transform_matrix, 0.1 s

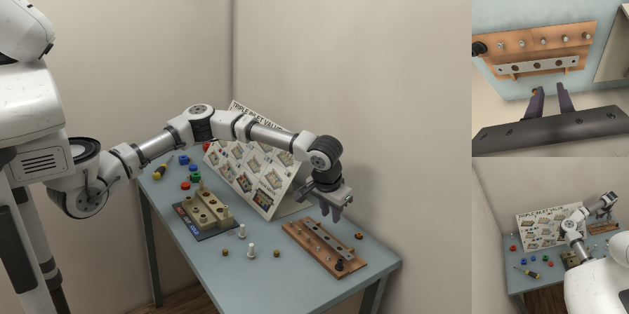R 817 -247 76, 32 5 -95, -12 99 1, 26. Base. Camera 208 -750 646, 46 75 -47, 86 -51 1
matrix: -0.940 -0.124 0.317 0.817 -0.115 0.992 0.047 -0.247 -0.320 0.008 -0.947 0.076; gripper: 0.026
base: 0.000 0.000 0.000

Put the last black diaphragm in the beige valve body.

matrix: -0.932 -0.046 0.360 0.855 -0.044 0.999 0.014 -0.278 -0.361 -0.003 -0.933 0.064
